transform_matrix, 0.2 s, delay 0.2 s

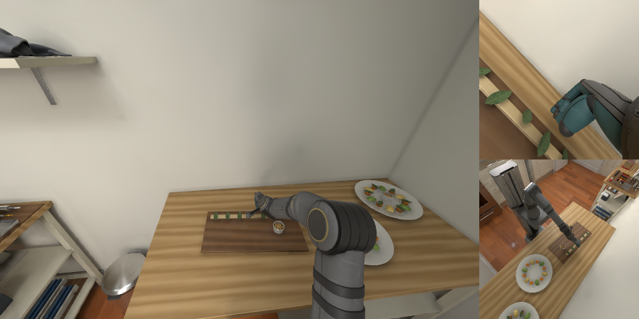R 604 14 72, 30 0 -95, 95 1 30, 0, tips 18 37 68, 15 40 105, 5 36 63. Base. Camera 29 150 688, 85 -8 -52, -9 -100 0
matrix: -0.007 0.954 0.298 0.604 1.000 0.006 0.005 0.014 0.003 0.298 -0.955 0.072; gripper: 0.000; thumb: 0.018 0.037 0.068; index: 0.015 0.040 0.105; middle: 0.005 0.036 0.063
base: 0.000 0.000 0.000

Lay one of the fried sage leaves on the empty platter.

matrix: -0.007 0.955 0.298 0.604 1.000 0.006 0.004 0.014 0.002 0.298 -0.955 0.072; gripper: 0.051; thumb: 0.013 -0.009 0.104; index: 0.013 0.087 0.104
